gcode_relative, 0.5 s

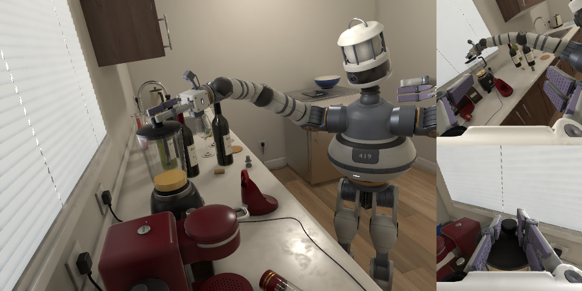R 684 -433 1289, 94 -31 -11, -31 -95 1, 27. L 265 98 1250, 11 -99 -7, -90 -7 -43, 120. Camera 1193 120 1451, -76 -55 -35, -54 83 -15

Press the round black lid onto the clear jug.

T1 G91 G1 X0.2 Y0.1 Z0.5 A-0.1 B-0.2 C-0.1 S0.0
